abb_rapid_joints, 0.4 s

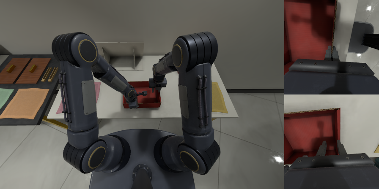R joints -33 52 -27 100 2 36 10, 465 -101 97, 0 -1 -100, 4 -100 1, 34. L joints -20 51 -4 120 -27 11 -44, 368 37 55, 3 -21 -98, -100 -3 -3, 2. Torso joints 560. Base. Head 0 60. Camera 39 0 777, 50 0 -87, 0 -100 0
T_ROB_R: MoveAbsJ [-32.5,52.3,-27.0,100.5,2.1,35.7,10.3], vmax, fine, tool0;
T_ROB_R: g_MoveTo 34.5;
T_ROB_L: MoveAbsJ [-20.3,50.8,-3.9,119.9,-27.1,11.1,-44.3], vmax, fine, tool0;
T_ROB_L: g_MoveTo 2.3;
Set_torso [559.8];
Set_base [0.0,0.0,0.0];
Set_head [0.0,59.9];

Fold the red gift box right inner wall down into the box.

T_ROB_R: MoveAbsJ [-31.4,52.7,-26.2,100.6,2.5,34.7,9.6], vmax, fine, tool0;
T_ROB_L: MoveAbsJ [-20.3,50.6,-3.9,120.0,-27.1,11.3,-44.3], vmax, fine, tool0;
T_ROB_L: g_MoveTo 40.3;
Set_base [0.2,0.2,0.0];
Set_head [0.0,59.8];
